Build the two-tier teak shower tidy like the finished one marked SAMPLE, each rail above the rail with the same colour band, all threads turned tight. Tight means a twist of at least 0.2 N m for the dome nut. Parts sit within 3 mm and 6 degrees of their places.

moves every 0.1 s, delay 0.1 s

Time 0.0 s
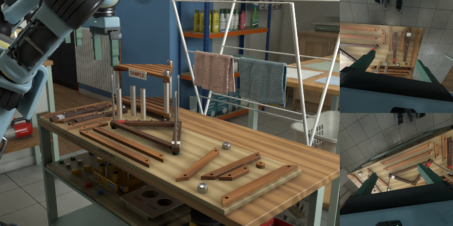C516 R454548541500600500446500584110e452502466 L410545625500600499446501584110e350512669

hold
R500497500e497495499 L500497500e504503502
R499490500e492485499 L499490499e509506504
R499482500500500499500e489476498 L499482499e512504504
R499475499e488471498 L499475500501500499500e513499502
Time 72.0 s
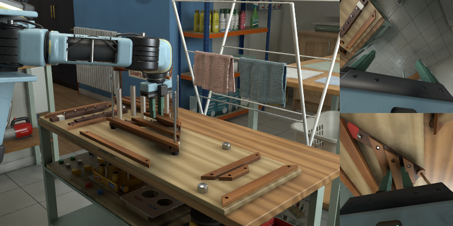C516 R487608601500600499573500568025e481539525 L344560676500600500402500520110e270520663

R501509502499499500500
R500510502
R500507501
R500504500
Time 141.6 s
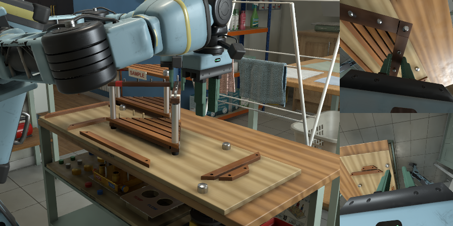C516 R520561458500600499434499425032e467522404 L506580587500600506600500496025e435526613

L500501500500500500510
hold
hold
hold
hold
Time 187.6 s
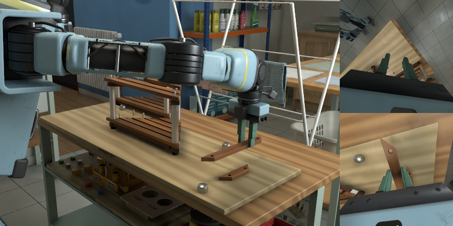C516 R556607529499600499568500427025e507537472 L392561654501600499521501598035e316520651

R499473501500495500500
R495458505500491500500
R489449510499486501500
R480446518499480501500e500475503
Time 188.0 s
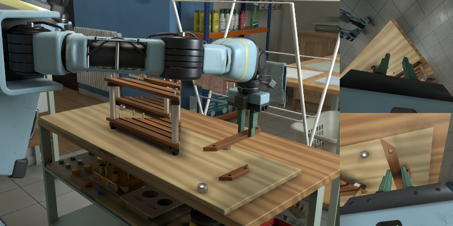C516 R555597530500600499573499432025e507532470 L392560654501600499521501598035e316520651

R472452526499475501500e500477509
R464464533499471501500e500483514
R458473539500469501500
R455483542499468501500
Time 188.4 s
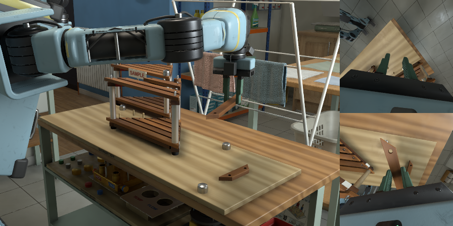C516 R543576541500600497593499463025e507523473 L392560654501600499521501598035e316520651

R454488543499468501500
R453491543500468500500
R453491543500468500500
R454491543499470500500e493492537
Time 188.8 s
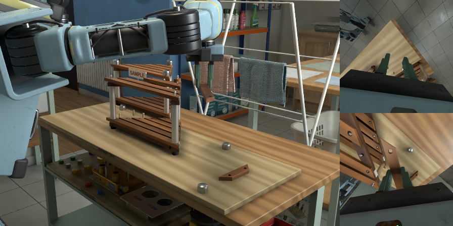C516 R523570559501600496599500511025e506520485 L392561654501600499521501598035e316520651

R453492544500471501500e491491540
R453494544500476501500
R453497543500480500500
R455497542500485500500
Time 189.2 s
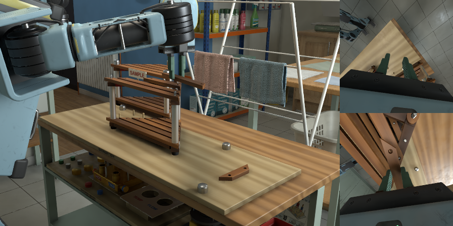C516 R502567578502600495586501552025e502517502 L392561654501600499521501598035e316520652

R457499540500489500500
R464501533500493500500
R473503525500495500500
R485509514501497500500
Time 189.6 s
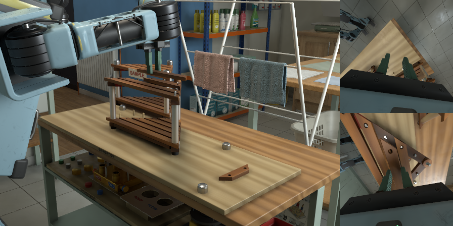C516 R484566594503600495575501566025e494517520 L392561654501600499521501598035e316520652

R494514505
R499511501
R500503500500500500500
R500500500
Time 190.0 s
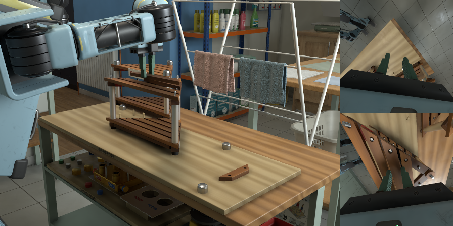C516 R479570598503600496573500568025e492519524 L392561654501600499521501598035e316520652

hold
hold
hold
R500506498
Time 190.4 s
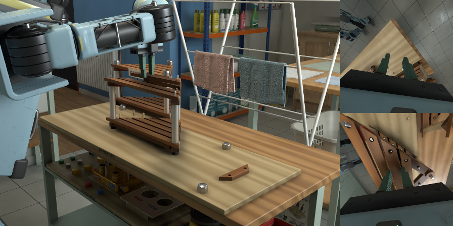C516 R479571598503600496573500568025e492519524 L392561654501600499521501598035e316520652

R499511497500499499500
R499508498
hold
hold
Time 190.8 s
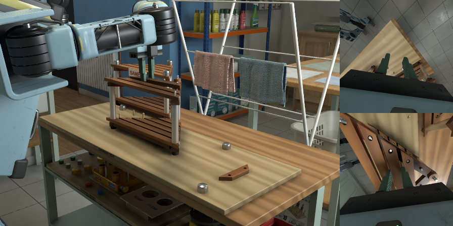C516 R479574598504600496572500569025e493520523 L392561654501600499521501598035e316520652

R500500500500500500510
hold
hold
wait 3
R503494496500502500500
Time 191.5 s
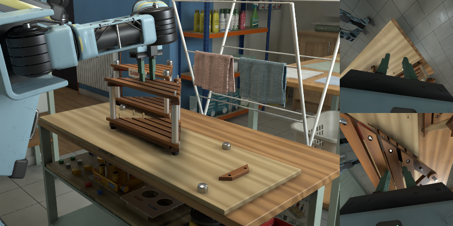C516 R479574598504600496572500569035e493520523 L392561654501600499521501598035e316520651

R507488491500505500500
R514485481500511500500
R522485470500516501503
R529484460500521501500
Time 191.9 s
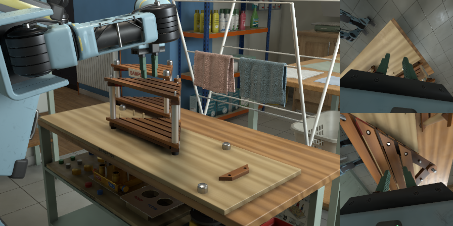C516 R482569593504600496578500562035e495518519 L392561654501600499521501598035e316520652

R534485454500524500500e518491451
R537490450500525500500e516493448
R537494449500525501500e513498447
R536499449500524501500e510502449
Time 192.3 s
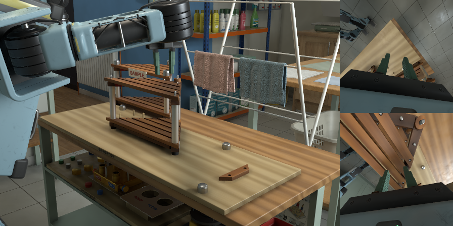C516 R497563574502600496595499532038e503515499 L392560654501600499521501598035e316520651

R538500449500524500500
R537500450500523500500
R537499450500523500500
R536504450500523500500
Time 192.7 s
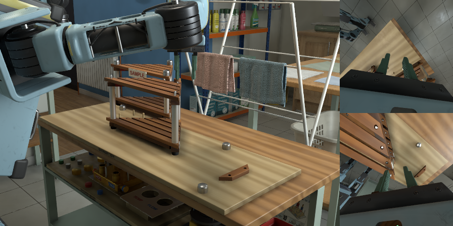C516 R513563552500600497600500496038e506517476 L392561654501600499521501598035e316520652

R536510451500523500500
R535520454500522499500e494508464
R533529457500521499500
R528538462500520500500
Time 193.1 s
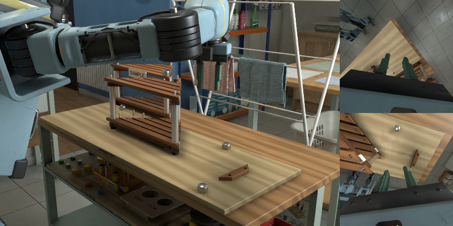C516 R529567531500600498592500462038e504520458 L392561654501600499521501598035e316520651

R524547467500517500500
R521551473500514499500
R519554475500513499500
R516551479500512499500
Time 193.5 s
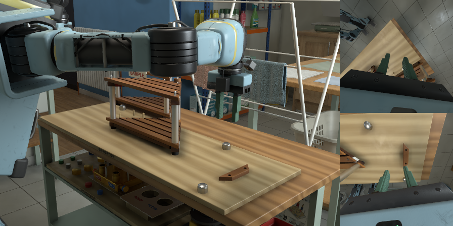C516 R541587516499600498579500439038e502528449 L392561654501600499521501598035e316520651

R513544482501510500500
R508533488501507500500
R504522495
R501510499500501499500
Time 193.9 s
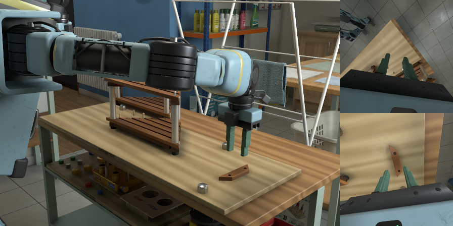C516 R546606508498600499569501427038e502534448 L392561654501600499521501598035e316520651

R500503500
hold
hold
hold
R500513501e502500504
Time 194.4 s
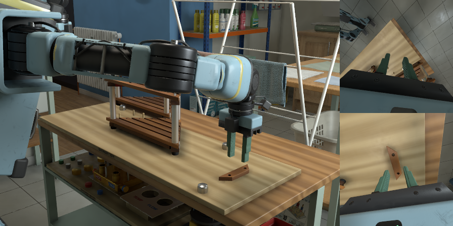C516 R546609508499600499568500427038e502535448 L392561654501600499521501598035e316519651

R500525502
R501526502
R501521501 L500499500
R500513500
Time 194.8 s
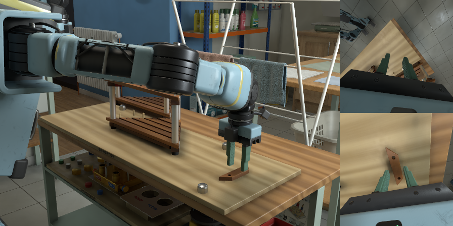C516 R547617509499600499568500427038e502537450 L392561654501600499521501598035e316520652

hold
hold
R500500500500500500462
R500500500
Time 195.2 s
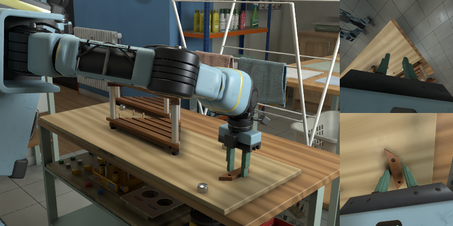C516 R547620509499600499568500427038e503538451 L392560654501600499521501598035e316520651

hold
hold
hold
hold
R499488502500499500500
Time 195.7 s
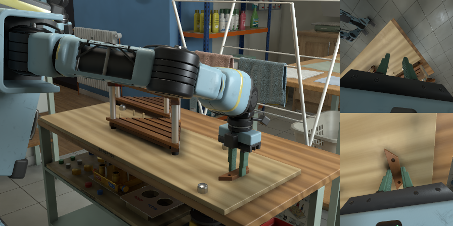C516 R547620509499600499568500427025e503538451 L392561654501600499521501598035e316520651

R497474506500497500500
R492465515500491500500
R486462525500486500500
R483457534500482500500
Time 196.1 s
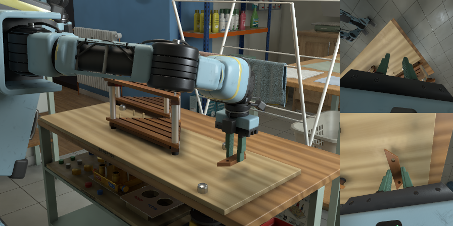C516 R544609513499600499575500434025e503535450 L392560654501600499521501598035e316520651

R481455539499480500500
R478458543499479500500e507483526
R476462547500478501500e507484532
R475467549500477501500e506486536
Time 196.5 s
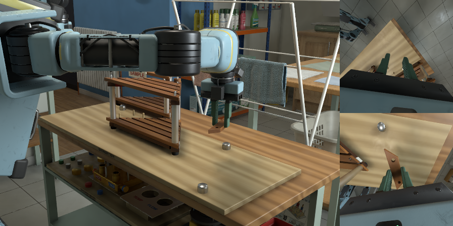C516 R535590531500600498591499460025e505529458 L392561654501600499521501598035e316520651

R475471551500476500500e504486539
R474473553500476500500
R473473553500476500500
R473475552500476500500
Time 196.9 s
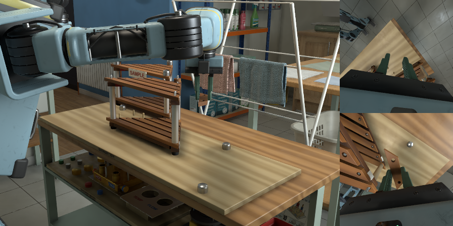C516 R524577553500600498600499495025e507523475 L392560654501600499521501598035e316520651

R474474553500476500500
R474475553500476500500
R472477554501475500500
R472484555501474500500
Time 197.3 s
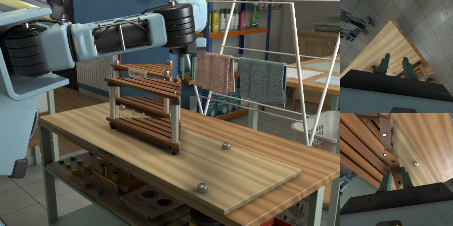C516 R512566576501600498595500532025e504518497 L392561654501600499521501598035e316520651

R474492553500474500500
R478498544500477499500
R483502533501482499500
R491509519501490500500
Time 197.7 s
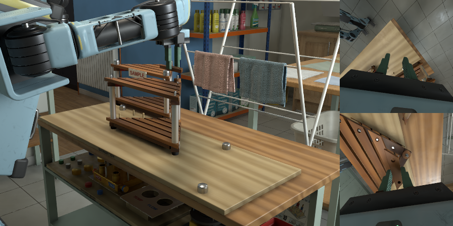C516 R501563597501600498577500564025e494516519 L392561654501600499521501598035e316520651

R497514508500496500500
R500510501500499500500
R500503500
hold
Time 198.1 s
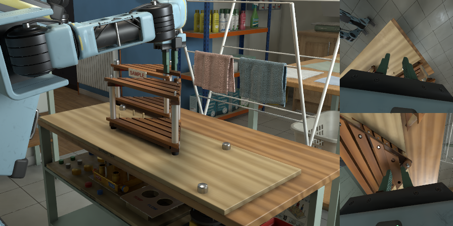C516 R499567601501600498573500569025e492518524 L392561654501600499521501598035e316520651

hold
hold
R501509500
R502518500
R501518500
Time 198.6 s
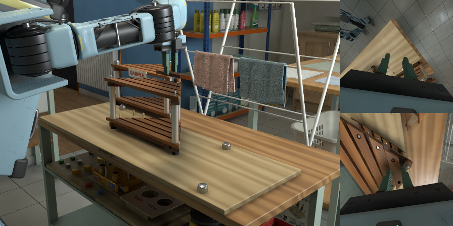C516 R499569601501600498573500568025e492519524 L392561654501600499521501598035e316520651

R501511500
R500505500
hold
hold
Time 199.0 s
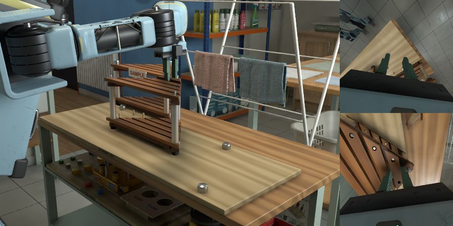C516 R499574601501600498573500568025e492522524 L392561654501600499521501598035e316520651

hold
R500501500500500500510
hold
hold
hold
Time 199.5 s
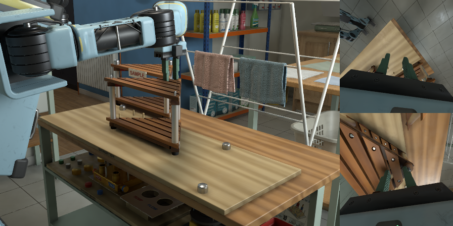C516 R499574601501600498573500568035e492522524 L392561654501600499521501598035e316520651

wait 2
R502491498
R505483495
R513485488e506490489
R521494479500500500503e511494482
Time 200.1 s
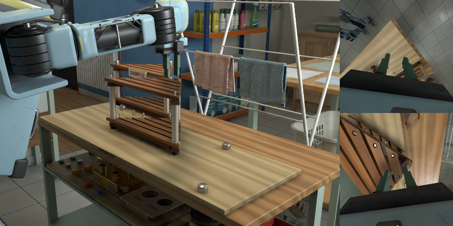C516 R501569599501600498573500569035e493520523 L392561654501600499521501598035e316520651

R532500470e515499473
R539504463e517502467
R542511459
R542516459
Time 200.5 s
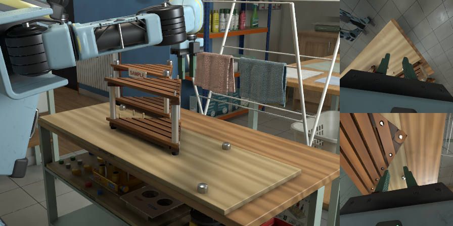C516 R516570585501600498573500568038e499519512 L392561654501600499521501598035e316519651

R542517460
R542519460
R541522461
R537527464500500501500
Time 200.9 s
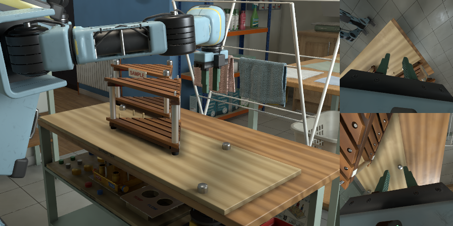C516 R534578568501600498573501569038e504524498 L392561654501600499521501598035e316519651

R528539474
R517549484
R508552493
R502547498500500499500
